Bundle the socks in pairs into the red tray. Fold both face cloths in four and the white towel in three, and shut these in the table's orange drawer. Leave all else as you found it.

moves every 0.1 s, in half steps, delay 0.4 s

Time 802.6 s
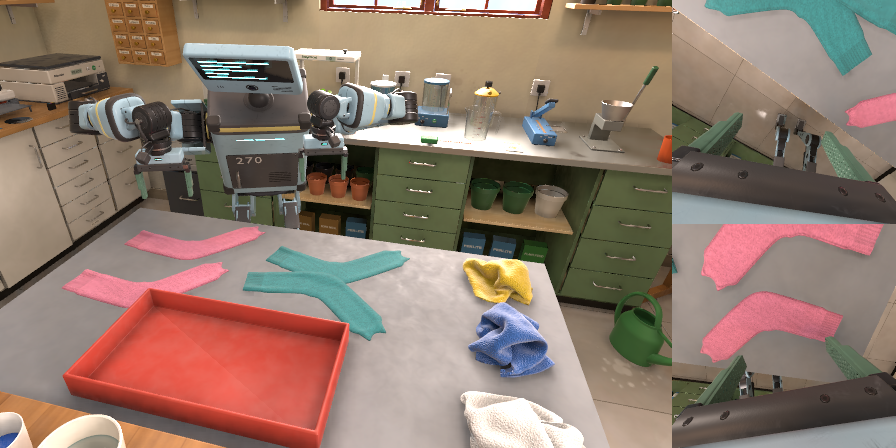C530 R386629505500600500401500484110e322587546 L493624532499600500401499484110e554583577

hold
B502500495
B509500483
B517500466
B525499450
B530499439
B533498433
B534498431
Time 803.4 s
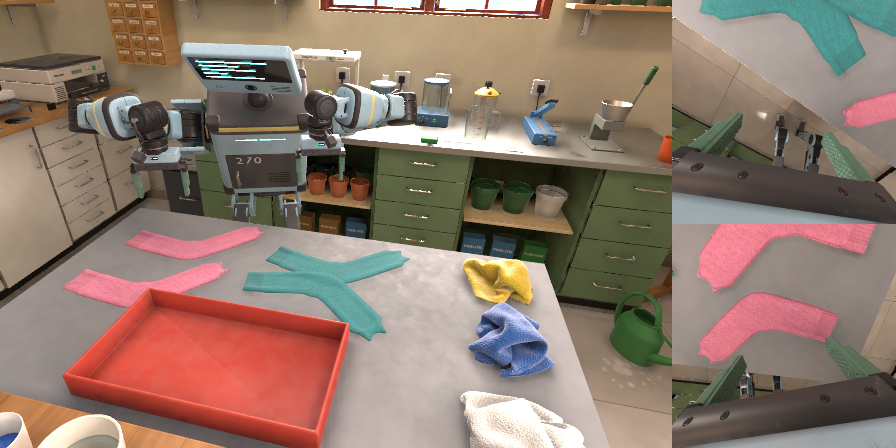C530 R382629505500600500401500487110e320587547 L490624528499600499401499487110e553583573

B532498434
B528499443
B523499454
B515500469
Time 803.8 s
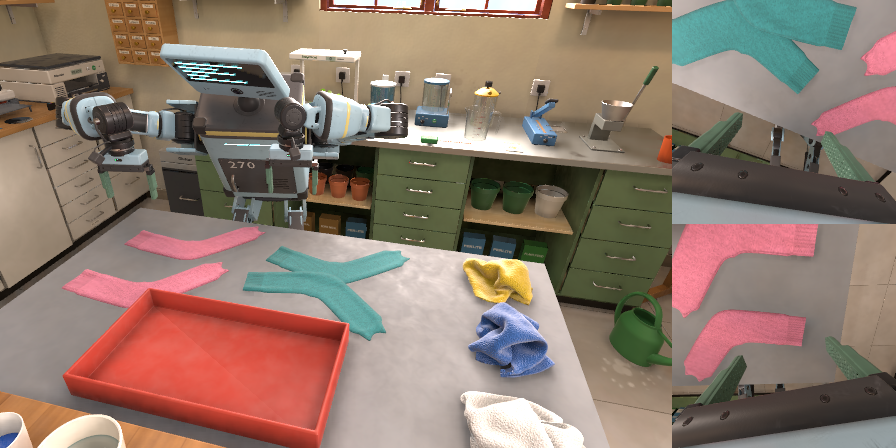C530 R359629503500600500400500506110e307587555 L469624506499600500400499505110e541583541

B506500486
hold
hold
hold
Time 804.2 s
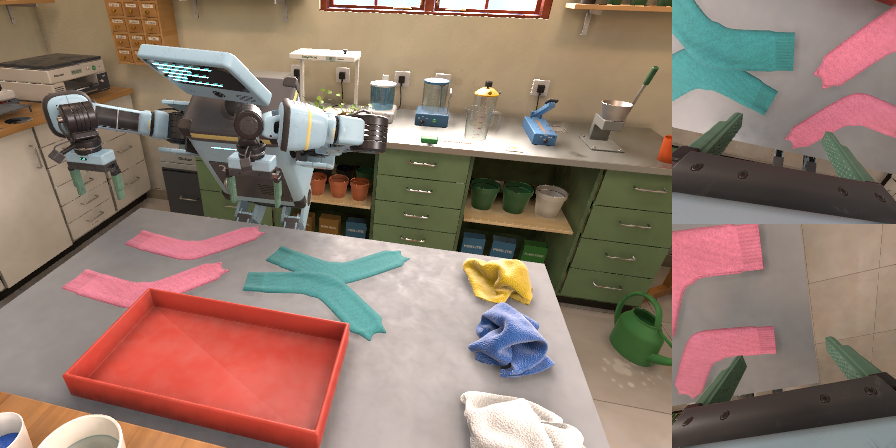C530 R339629504500600500402500521110e296587565 L448624489499600500402499521110e523583511

hold
hold
hold
R500504490500490500495 L491506498500506500495
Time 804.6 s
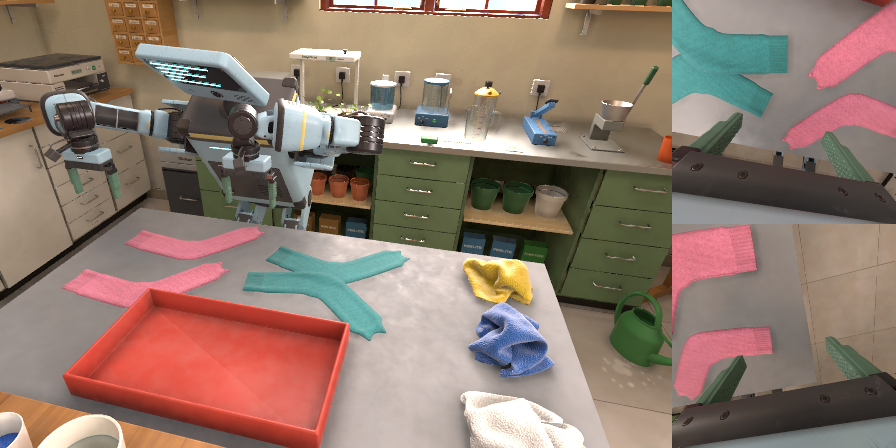C530 R338629505500600500403500523110e294587567 L447624489499600500403499522110e521583507

R500510480500478500490 L482514493500510500490
R501514471500472500500 L478516490500512500500
R503514471500470500494 L478516490500514500494
R502512469500468500500 L476516490500516500500
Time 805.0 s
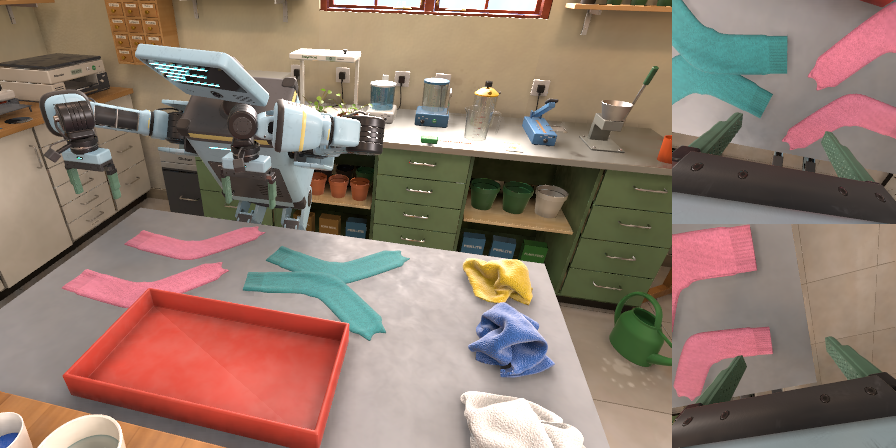C530 R338629505500600500402500522110e294587567 L447624489499600500403499523110e521583507

R502512467500466500493 L473518489500516500493
R501512465500466500500 L473516487500516500500
R503512463498464500493 L473518489500518500493
R503512463498462500500e518500476 L471518489500518500500
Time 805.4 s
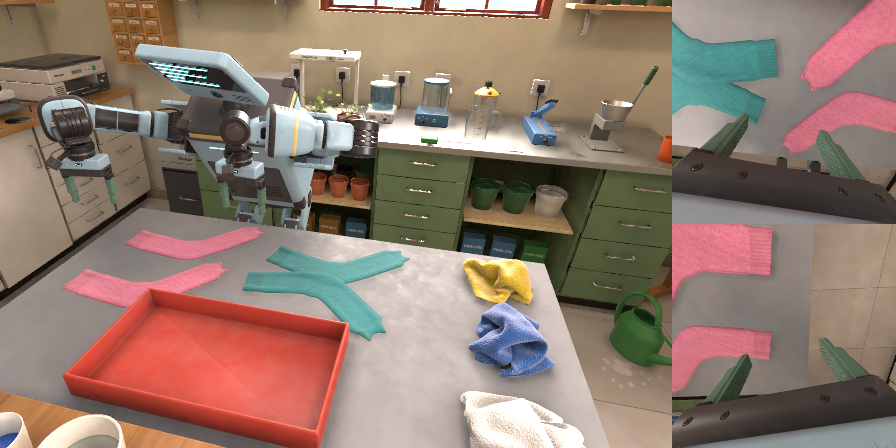C530 R338632498500600501400500498094e297589562 L441628487499600500406499534094e516585504

R501514463500462500493 L471518487500518500493
R501514463500462500500 L471520487500518500500
R501516463500462500493 L471520487498518500493
R503516463498462500500 L471520487498518500500
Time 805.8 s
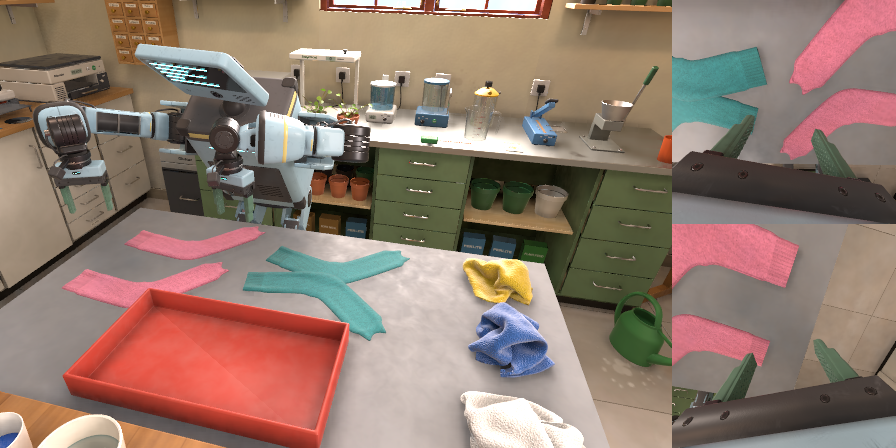C530 R339635491500600500403500475080e299590558 L436631484500600500410499544080e511586502

R503516463498462500494 L469522490500518500494
R501518465500464500500 L471524489500518500500e468506492
R502518467500464500494 L471524489500518500494
R500520469498466500500 L471524489500516500500
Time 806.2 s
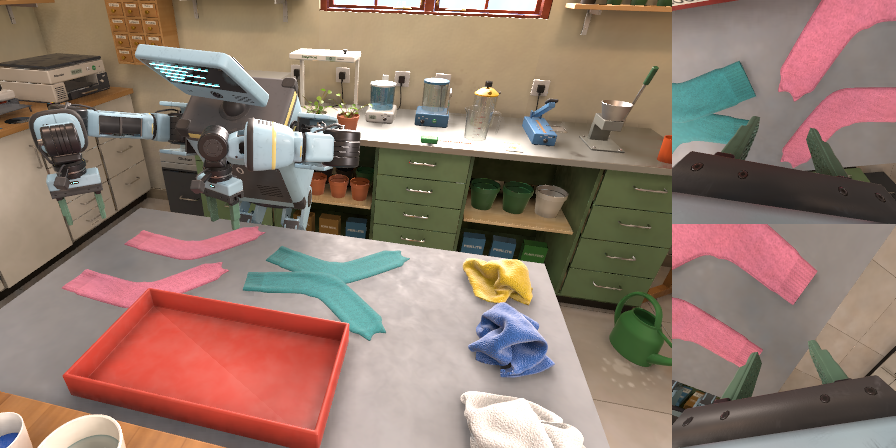C530 R339638483500600501414500448066e303591552 L430635482500600500417500556066e505589500

R500520469498468500496 L473526489500516500496
R501522471500470500500 L474526491500516500500
R501522475500472500496e517504484 L476526492500514500496
R502524479500474500500 L478528494500512500500
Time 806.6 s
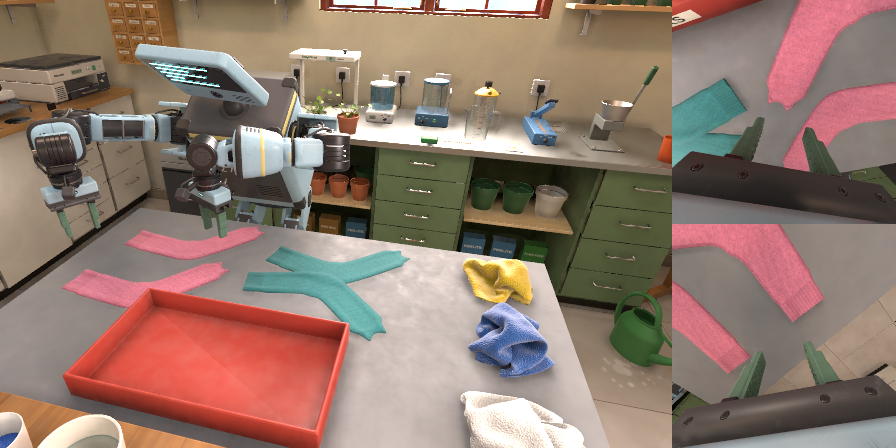C530 R339642476500600500432500427054e308594547 L424640479500600500425500566054e499591498

R501524482498478500497 L479530496498512500500
R501530485500482500500 L479534496498510500500
R500534488500484500500 L481538496500508500495
R500544490500484500500 L483546497500508500500
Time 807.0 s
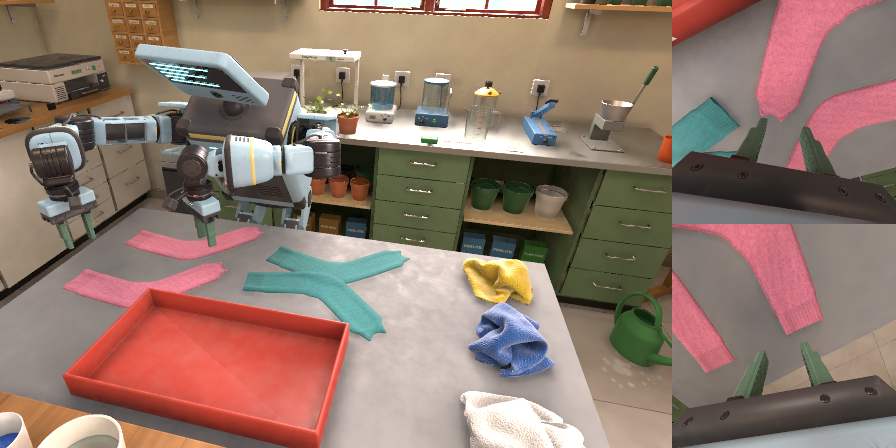C530 R339647470500600500451500413046e312597542 L418647477500600500434500575046e492595496

R500552492498486500497 L484552499500508500500
R501552494498490500500 L485550499500506500500
R499542496500492500500 L487542498500506500500
R499524496 L492524500
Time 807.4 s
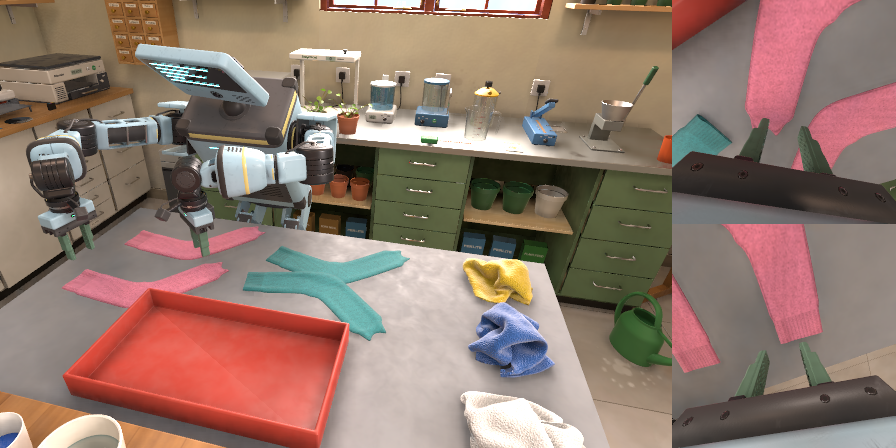C530 R339653467500600500462500408043e314600540 L414654476500600500438500579041e489598495

R500508498500498500500 L498508500
hold
hold
R502506500 L500504500
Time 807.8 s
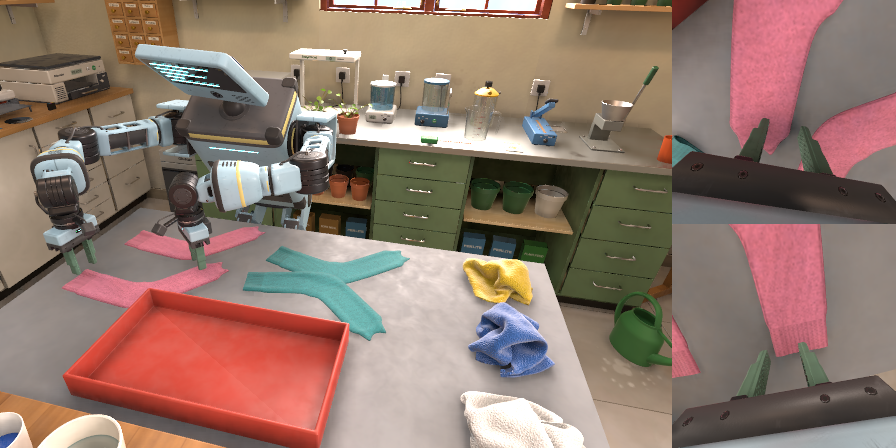C530 R339663466500600500469500405040e314605539 L411664476500600500442500582041e485604495

R502510500 L500510500
R502512500 L500514500
R502512500 L500514500
R502512500 L500512500e498496500
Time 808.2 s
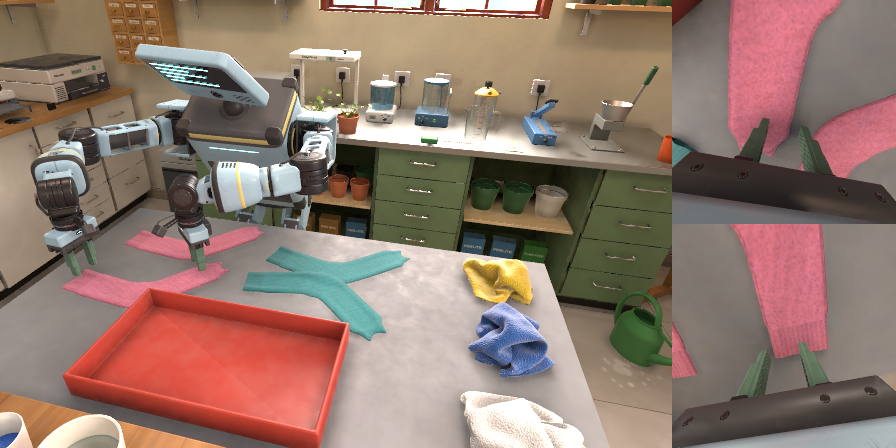C530 R339664466500600500469500405040e314606539 L411664476500600500442500582041e485604495

R502510500 L500510500e498496500
hold
L500510500
hold
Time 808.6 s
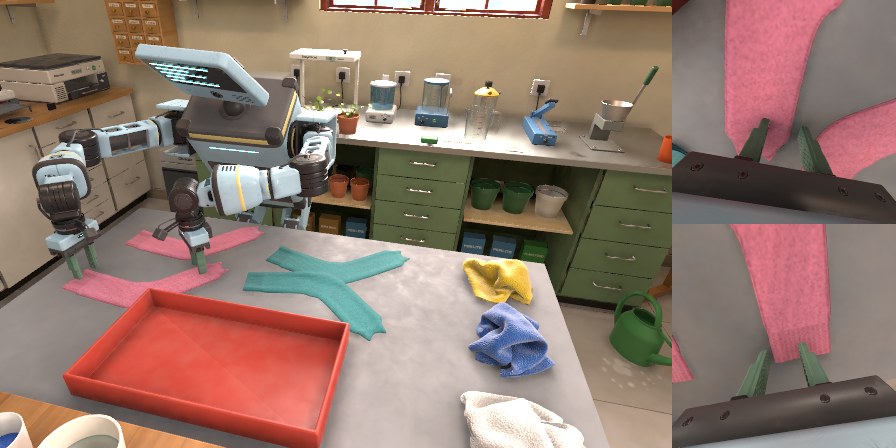C530 R340667466500600500469500405040e314607539 L411666476500600500442500582041e485605495

hold
R500508498
R500512498 L500508500
R500510500 L500506500
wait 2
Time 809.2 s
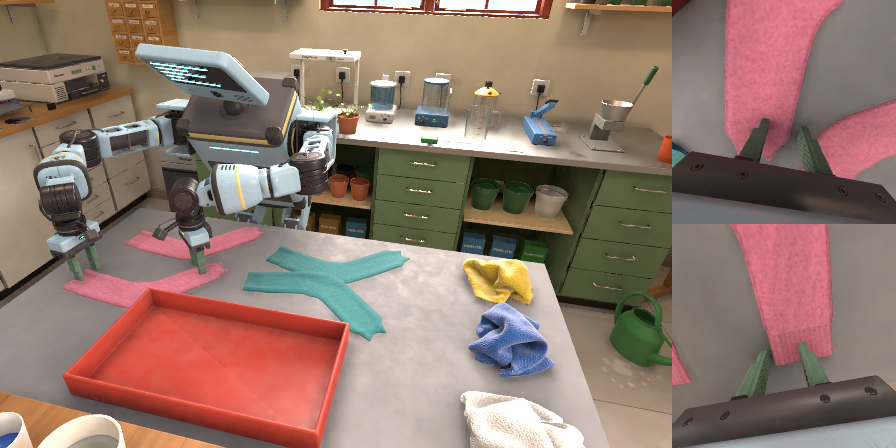C530 R340667466500600500469500405040e315608539 L411666476501600499442501582041e485604495

hold
R500506500500500500494 L500508500502500502493
hold
R500506500
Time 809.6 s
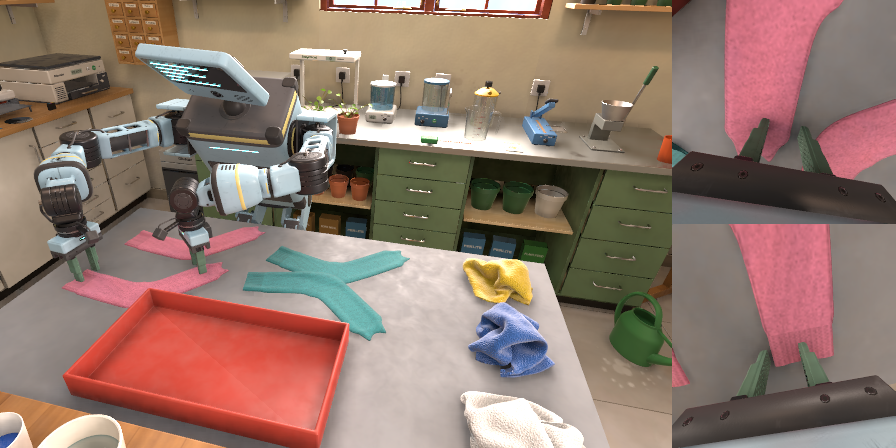C530 R340668466500600500469500405040e314608539 L411666476500600499442501582041e485604495

R500506500502500500492 L498508502502500500493
hold
hold
R500506502502500500492 L499508504502502502490
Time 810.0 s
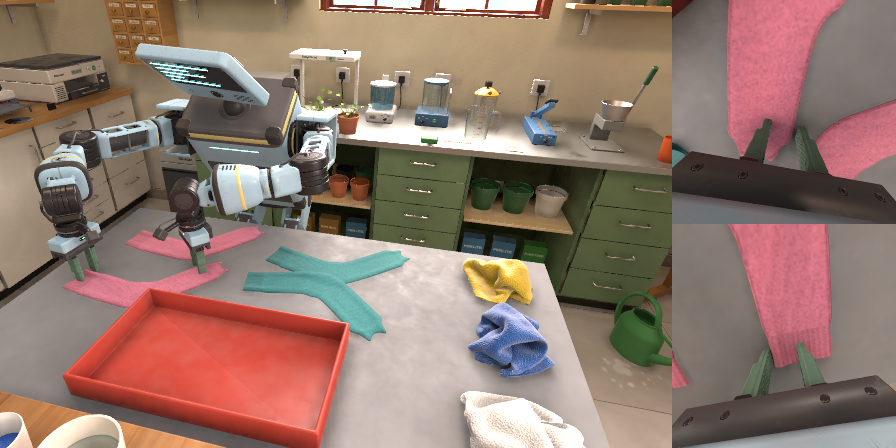C530 R340668466500600499469499405035e314608539 L411666476500600499442500582035e485604495

hold
R500506502502500500492 L499508504502500500492
L499508504502500500500
R498506502502498500495 L498508502502500500495
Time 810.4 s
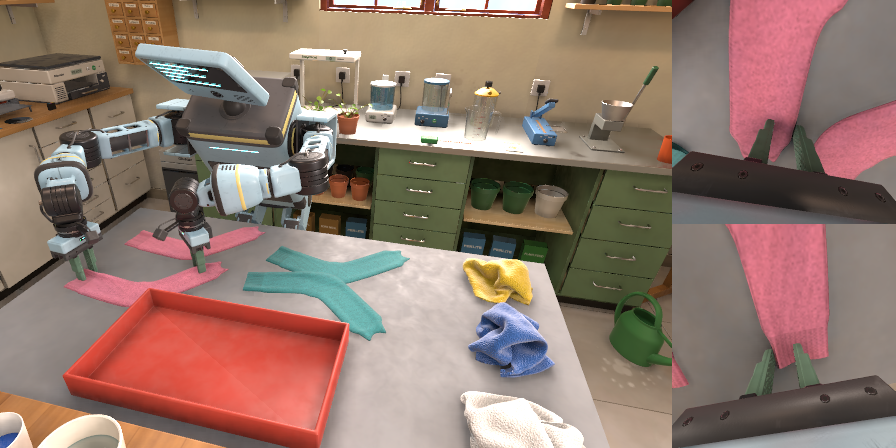C530 R340668466500600499469499405021e314608539 L411666476500600499442501581022e485604495

hold
R498506502502500500503 L498508502
R498506502502502500495
hold
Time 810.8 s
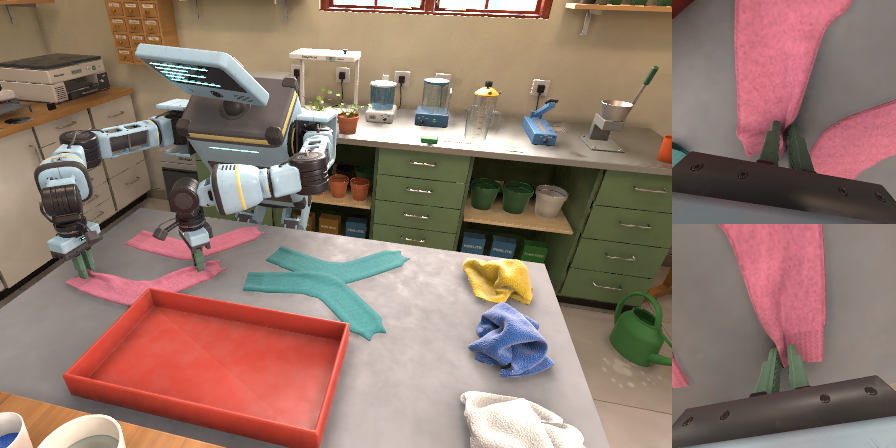C530 R340668466500600499469499405006e315608539 L411666476500600499442501582006e485604495

hold
hold
hold
hold
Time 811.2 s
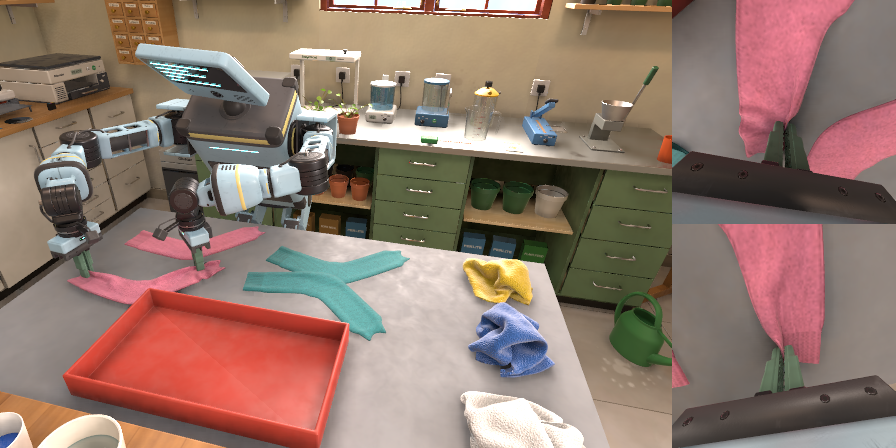C530 R340668466500600499469499405003e314608539 L411666476500600499442501582005e485604495

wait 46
R501484504e500486500 L503486504
R503462506e499472504 L505462505
R505442505 L509442506500500502495
R505438507 L511436506
R508440509 L513440506
R510444508 L513442506
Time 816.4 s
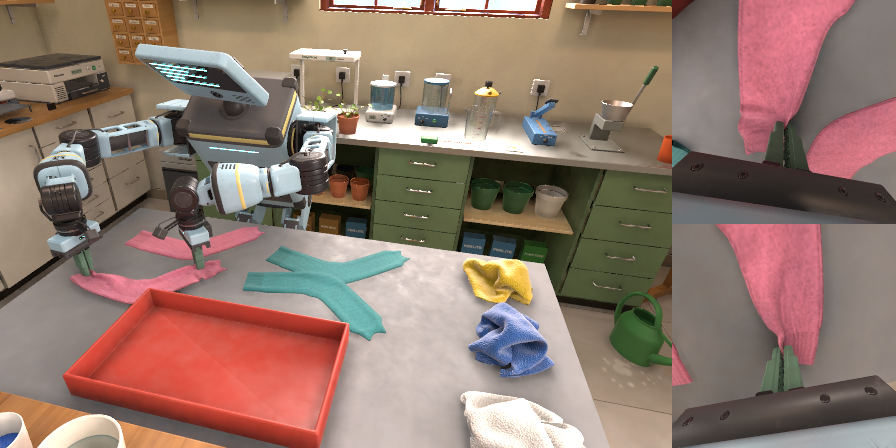C530 R340665466500600500469500405003e314605539 L411663476501600500442500582004e486602495

R512450510 L518450511
R517458515 L525456515500498500500
R525460522500502500500 L533462522500496500500
R532464528500504500500e496476509 L538464529502494500500
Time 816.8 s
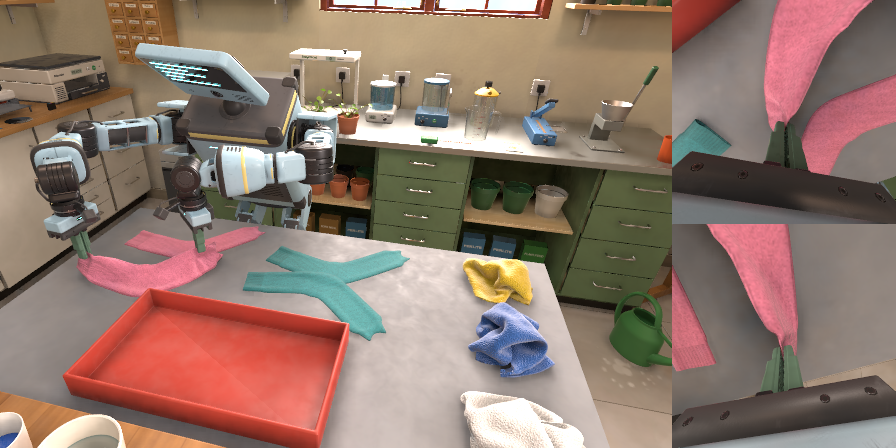C530 R342652468500600500469500405003e314600540 L414650478500600500442500582003e489596496

R539466533500506500500e498472509 L543466534502492500500
R541468535500506500500 L548468536500492500500
R543470534502506500500 L548470536500492498500e548476515
R541472535502506500500 L546472536502490498500
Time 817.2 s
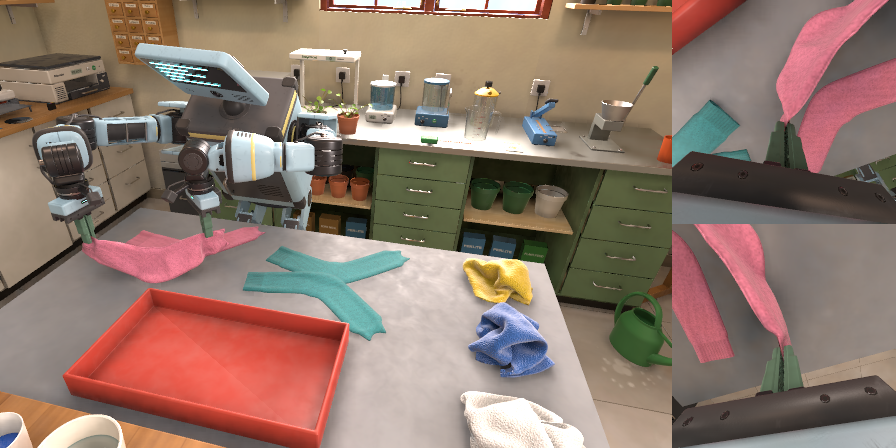C530 R346644471500600500468500405003e314597541 L420642481500600500441500581003e494593497

R537476532500506500500 L539474533502492500500
R529482525500504500500 L532480526500494500500
R519488513 L519488515500496500500
L507496505
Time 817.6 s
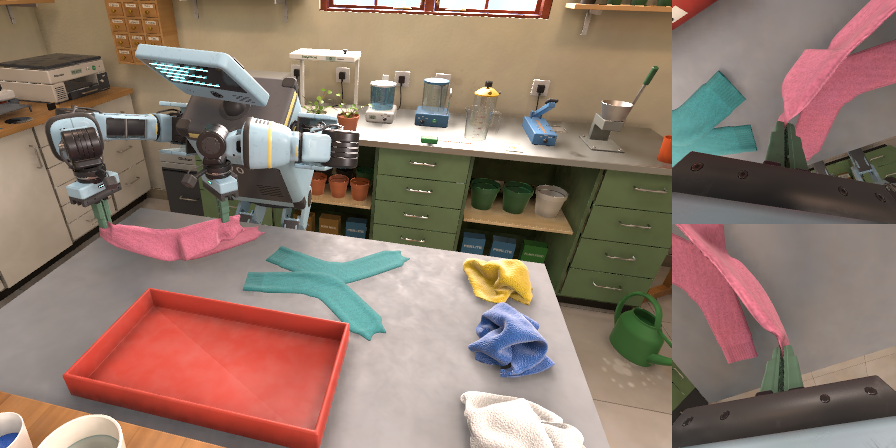C530 R355637479500600500463500407003e313591543 L430635489500600499436501577003e504589499

R500500500
hold
hold
hold
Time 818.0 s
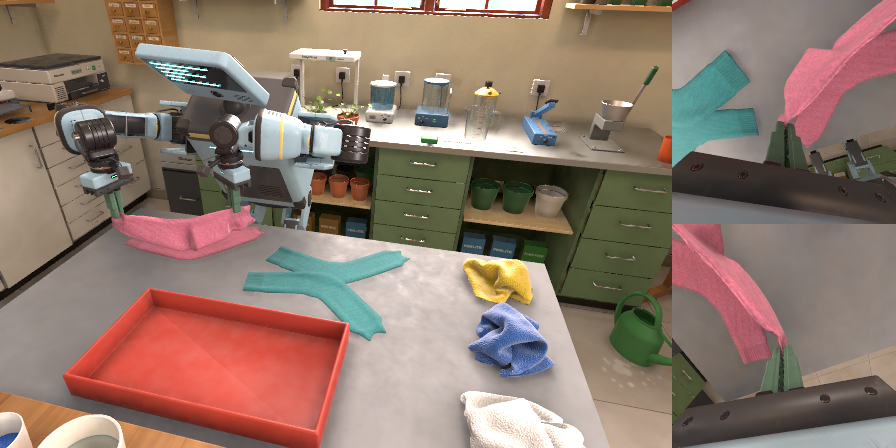C530 R361633483500600500461500408003e314589543 L436631494500600500433500574003e511587502

hold
hold
hold
hold
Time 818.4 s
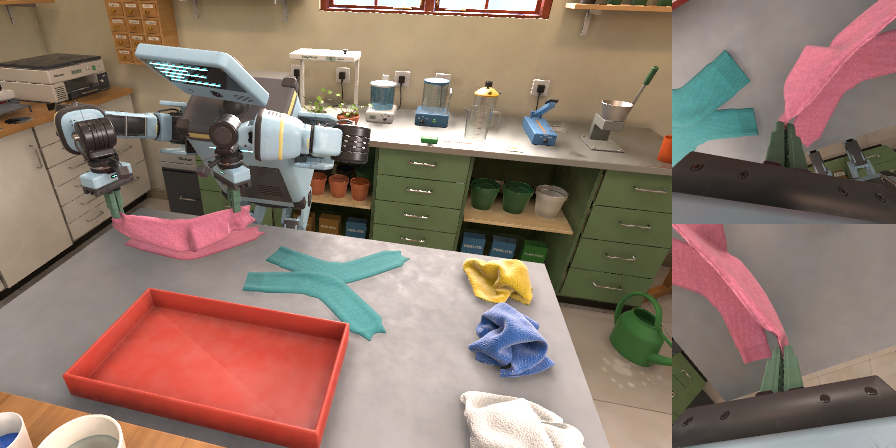C530 R361633483500600500461500408003e314589543 L435631494500600500433500574003e511587502

hold
hold
hold
hold
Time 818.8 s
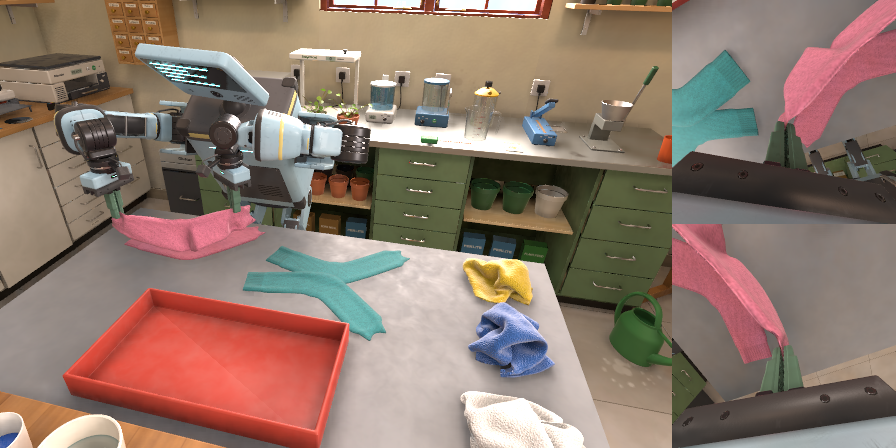C530 R361634483500600500461500408003e314589543 L435631494500600500433500574003e511587502

hold
hold
hold
R498512511496500501500 L498512511498502498500
R496524523493498503500 L498524521495502495500
